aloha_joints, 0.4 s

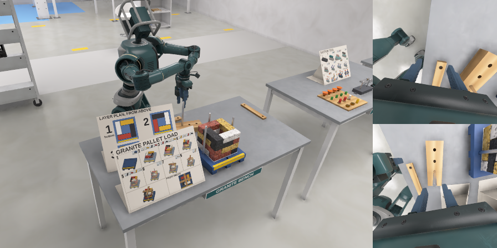R joints 111 57 -99 119 -77 92 16, 390 -228 253, 2 0 -100, 70 -72 1, 36. L joints 89 6 -104 103 -95 77 141, 342 -51 97, 1 1 -100, 67 -74 0, 62. Torso joints 408. Base. Camera 674 -1660 1034, -15 82 -56, 98 21 5
[1.561, 0.097, -1.809, 1.800, -1.650, 1.350, 2.454, 0.56, 1.931, 1.002, -1.728, 2.069, -1.343, 1.598, 0.284, 0.33, 0.408, 0.000, 0.000, 0.000]

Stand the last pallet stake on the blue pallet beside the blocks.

[1.470, -0.173, -1.829, 1.623, -1.700, 1.337, 2.604, 0.56, 1.931, 1.001, -1.726, 2.070, -1.339, 1.599, 0.286, 0.33, 0.408, 0.000, 0.000, 0.000]
